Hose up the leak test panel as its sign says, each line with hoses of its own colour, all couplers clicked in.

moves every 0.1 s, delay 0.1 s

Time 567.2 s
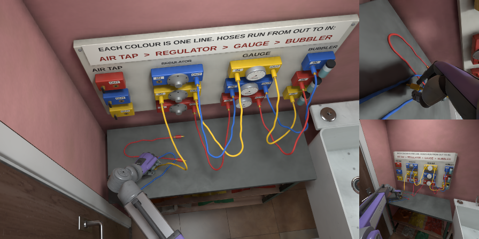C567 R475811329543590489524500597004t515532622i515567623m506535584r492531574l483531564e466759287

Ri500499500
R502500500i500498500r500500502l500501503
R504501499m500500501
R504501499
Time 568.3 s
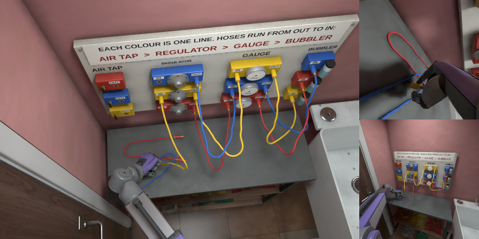C567 R476812329543590489524500597004t515532622i516566623m506536587r492531578l482532570e467759287

Rt500504500i500496499
Ri501495499
Rt500501500i500501500
Rt501509496i501494499m500500498r500499498l501500499
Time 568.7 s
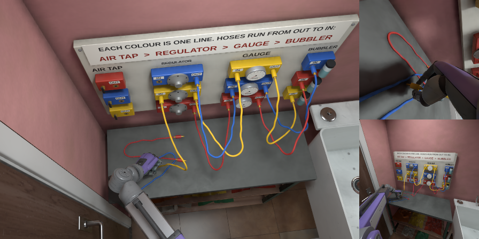C567 R476812329543590489524500597000t515535622i516563622m506536587r492531578l482532570e467759287

Rt502519491i502483495m500498496r500499496l501499497
Rt503525487i504473491m500498496l502499496
Rm500498496r500499496l502499496
Rt503522489m500498496r500499496l502500496
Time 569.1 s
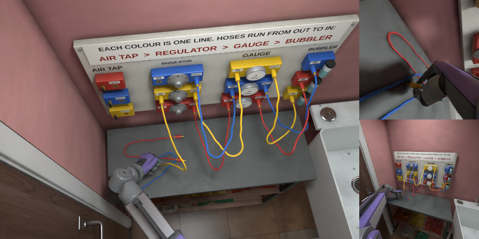C567 R476812329543590489524500597000t516539621i516562622m506535584r492531575l482531567e467759287

Rm500498496r500499496l501499496
Rt505523488m500499496r500499496l501499496
Rt506524488m501499496r500499496l501499496
Rt507524488m501499496r500499496
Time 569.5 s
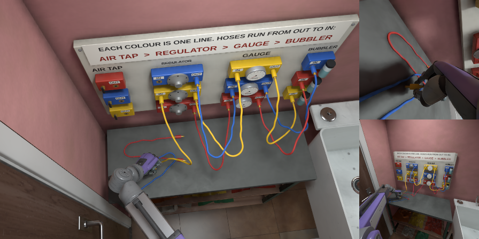C567 R476812329543590489524500597000t514538621i521560622m506533580r492529571l484530562e467759287

Rt505528487i500473489m500499496r500499496
Rm500499497l500501499
Rt504519492i500479493m500500501r499500500l500501501
Rt503501498i499496499m500501503r499502505l500501507
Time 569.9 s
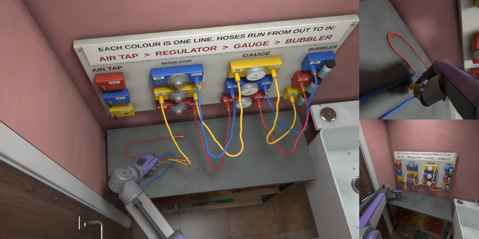C567 R476812329543590489524500597000t513538621i518560622m507532576r492528567l484530559e467759287

Rt503489501i497508501m500503510r499501506l499501507
Rt502488500i496511501r500500505l499502510
Rt501489501i497511501m499503507r500501503
Rt500495500i499504500r500501503
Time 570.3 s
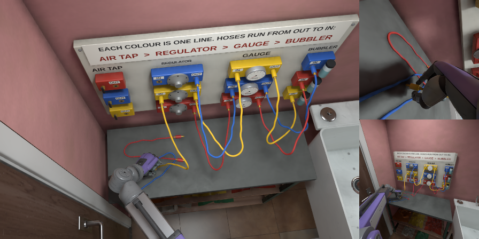C567 R476812329543590489524500597006t515529622i516566623m507535584r491529574l482531566e467759287

Rt500499500m500501501
Rt500501500i500499500r500501501
hold
hold
